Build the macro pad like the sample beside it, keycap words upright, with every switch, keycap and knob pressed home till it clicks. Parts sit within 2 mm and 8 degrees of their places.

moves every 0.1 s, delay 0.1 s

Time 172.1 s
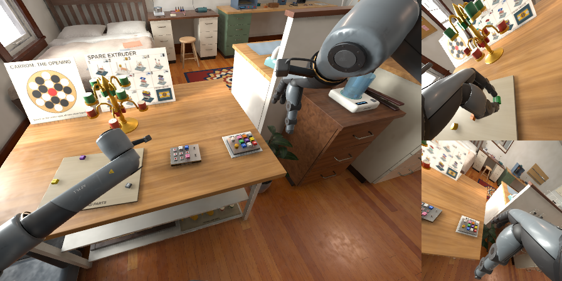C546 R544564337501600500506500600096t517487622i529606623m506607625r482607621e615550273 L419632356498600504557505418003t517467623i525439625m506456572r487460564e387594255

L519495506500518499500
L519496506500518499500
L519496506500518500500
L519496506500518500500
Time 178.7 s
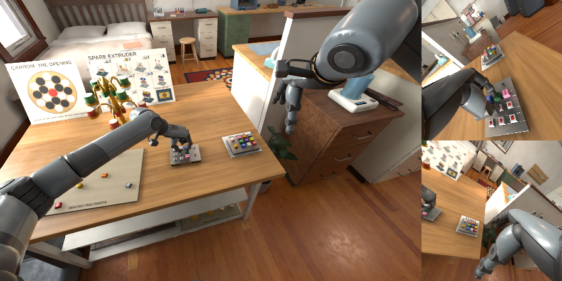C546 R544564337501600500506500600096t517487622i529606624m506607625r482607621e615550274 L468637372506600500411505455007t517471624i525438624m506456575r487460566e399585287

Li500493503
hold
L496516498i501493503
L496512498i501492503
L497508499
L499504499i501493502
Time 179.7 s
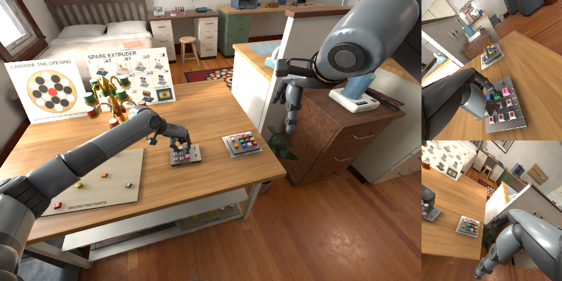C546 R544564337501600500506500600096t517487622i529606624m506607625r482607621e615550273 L467635370504600499411503455011t517471624i526431626m506456575r487460566e398584286

Li499505499
hold
hold
hold
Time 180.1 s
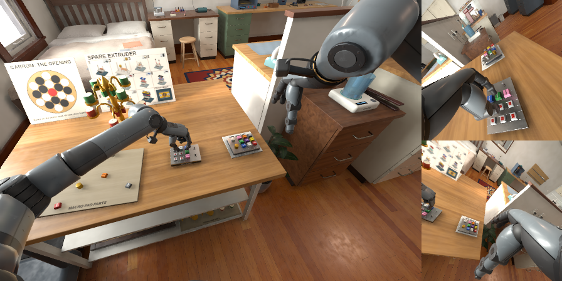C546 R544564337501600500506500600096t517487622i529606623m506607625r482607621e615550273 L467634371504600499411503455009t517471624i525435625m506456575r487460566e398583286

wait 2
L500497500
L499493499500499500500e496494500
L494488495500496500500
L488484490500492500500
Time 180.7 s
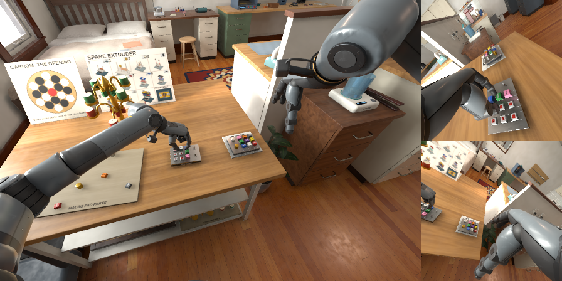C546 R544564337501600500506500600096t517487622i529606624m506607625r482607621e615550273 L467632370504600499411503454009t517471624i525435625m506456575r487460566e396581285

L476485482501484500500
L467488474501477500500
L462494469500474500500
L461498468500473500500
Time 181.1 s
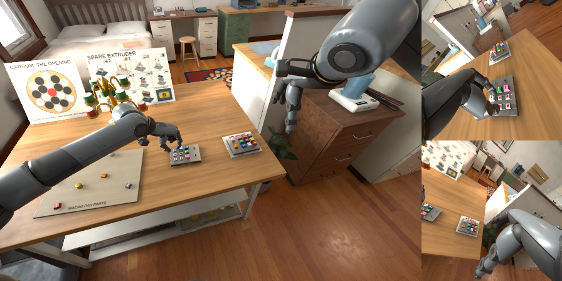C546 R544564337501600500506500600096t517487622i529606623m506607625r482607621e615550273 L456626361504600501427503432009t517471624i525435625m506456575r487460566e382576269

L461502468500473500500
L461504468500472500500
L461506468501472501500
L460509467501472501500
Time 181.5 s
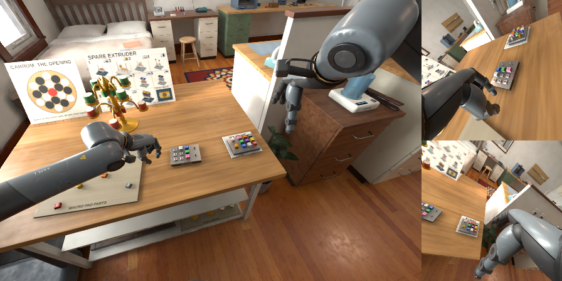C546 R544564337501600500506500600096t517487622i529606624m506607625r482607621e615550273 L439627347503600503461504408009t517471624i525435625m506456575r487460566e374569248

L461512468500473500500e496501453
L463515471500475501500e501509457
L470518477500480501500
L480518484500486501500
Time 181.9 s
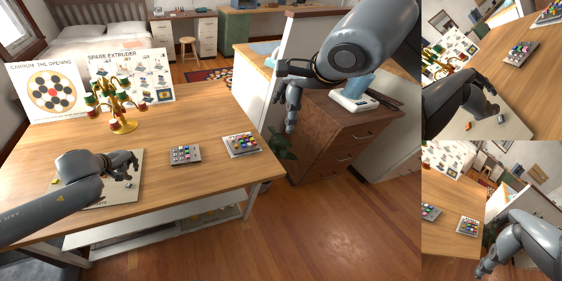C546 R544564337501600500506500600096t517487622i529606624m506607625r482607621e615550273 L423633334502600505498505400009t517471624i525435625m506456575r487460566e373571230

L490517492499492501500
L497514498
hold
L499503500
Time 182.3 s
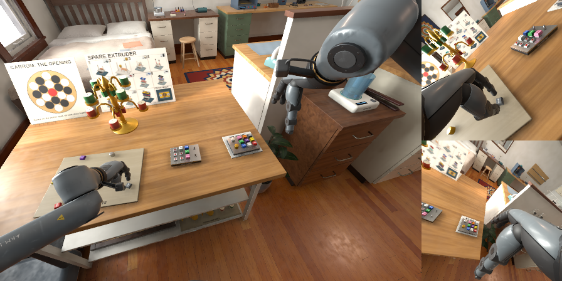C546 R544564337501600500506500600096t517487622i529606624m506607625r482607621e615550273 L419639331501600504507504400009t517471624i525435625m506456575r487460566e375575227

hold
hold
hold
hold
L501503502500501500500
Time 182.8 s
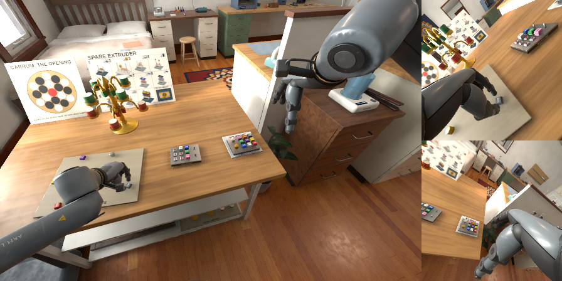C546 R544564337501600500506500600096t517487622i529606623m506607625r482607621e615550273 L419639331501600504507504400009t517471624i525435625m506456575r487460566e375576227

L501506503500502500500
L500508503
L500508501
L500505500
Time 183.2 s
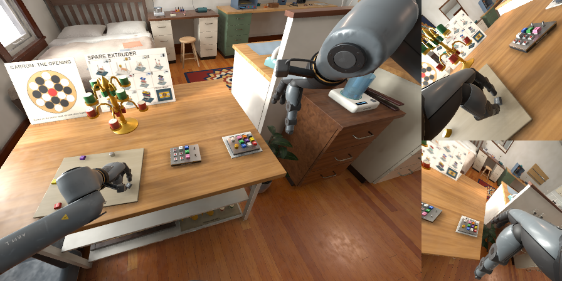C546 R544564337501600500506500600096t517487622i529606624m506607625r482607621e615550273 L419642332501600504506504400009t517471624i525435625m506456575r487460566e376577228

hold
hold
hold
L500499500t500498500i500504500
Lt500496500i499506500
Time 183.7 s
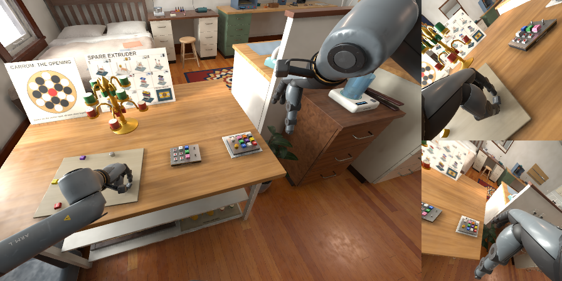C546 R544564337501600500506500600096t517487622i529606624m506607625r482607621e615550273 L419643332501600504506504400009t517471624i525436625m506456575r487460566e376578228

L500499500t500496500i499507500
Lt500496500i499507499
Lt500498500i499504499
Lt501498499m500500499r500500499
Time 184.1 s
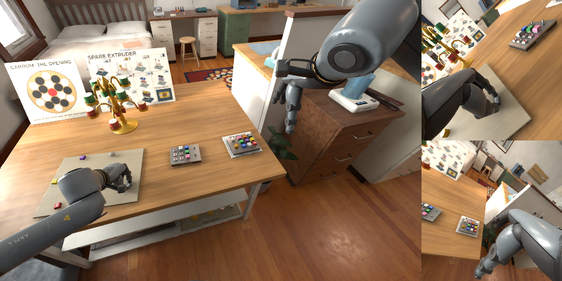C546 R544564337501600500506500600096t517487622i529606624m506607625r482607621e615550273 L419642332501600504506504400004t516469624i524442626m506456575r487460566e376577228

Lm500500498r500500498
L500499500i500502499
L500496500m500500498
L501493500
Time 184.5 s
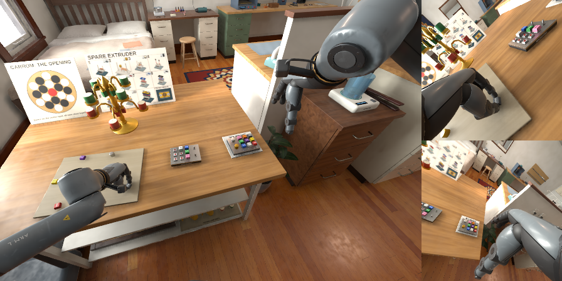C546 R544564337501600500506500600096t517487622i529606623m506607625r482607621e615550273 L419642332501600504506504400004t517469623i525442625m506456573r487460565e375577228

L503488502500503500500
L506484505500506500500
L512483510500510500500
L518484513500514499500
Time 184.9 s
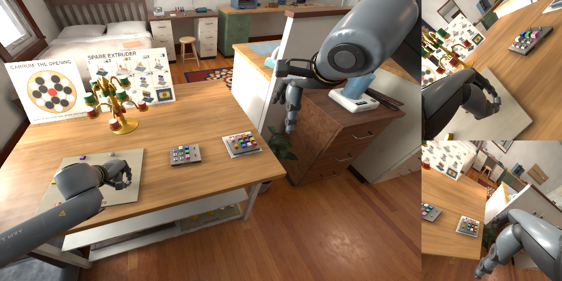C546 R544564337501600500506500600096t517487622i529606624m506607625r482607621e615550273 L421636333501600504499504400004t517469623i525441625m506456572r487460565e374572232

L521487515500516499500
L521490516500517500500
L521492516500517500500
L521493516500517500500
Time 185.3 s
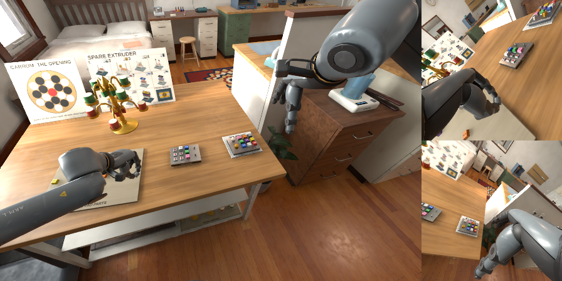C546 R544564337501600500506500600096t517487622i529606624m506607625r482607621e615550273 L430631340502600504475504403004t517469623i525441625m506456572r487460565e373568242

L521495516500517499500
L521496516500517499500
L521496516500517500500
L521497516500517500500
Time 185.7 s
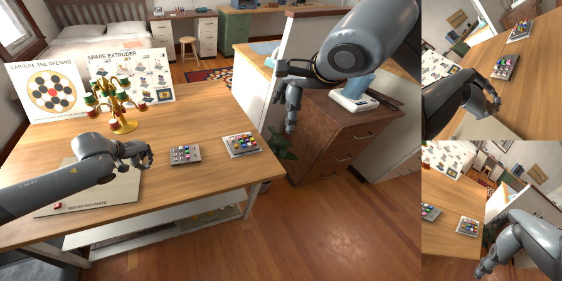C546 R544564337501600500506500600096t517487622i529606624m506607625r482607621e615550273 L440629347503600503451504413004t517469623i525441625m506456572r487460565e374568254

L522498516500517499500
L522499515500517499500
L521500515500517500500
L521501515500517500500
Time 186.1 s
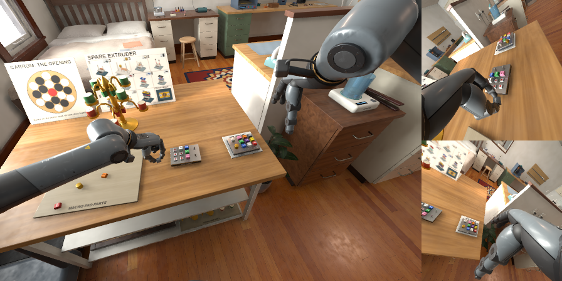C546 R544564337501600500506500600096t517487622i529606624m506607625r482607621e615550273 L449628354504600502430504429004t517469623i525441625m506456572r487460565e379572265

L521502515500517500500
L521504515500517500500
L518507513500515500500
L514510509501511500500
